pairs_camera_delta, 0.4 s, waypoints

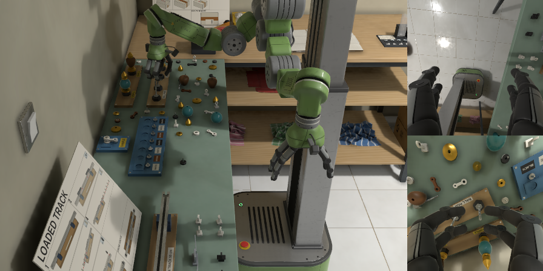R -176 -233 1977, 0 83 56, -44 50 -74, 30, tips 19 -23 130, 18 23 130, -18 22 131, -18 -22 131. L 257 93 1309, 0 83 56, -100 4 -5, 126, tips 18 74 147, 18 -74 147, -18 -74 147, -18 74 147. Base. Camera 1016, -1 -83 -56

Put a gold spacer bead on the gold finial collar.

R: position x=+4 y=+50 z=-28 rotation rx=-0.2 ry=+26.6 rz=+17.8 thumb thumb_x=+0 thumb_y=+0 thumb_z=+0 index index_x=+0 index_y=-1 index_z=+0 middle middle_x=+0 middle_y=+0 middle_z=+0 ring ring_x=+0 ring_y=+0 ring_z=+0 | L: position x=+0 y=+0 z=+0
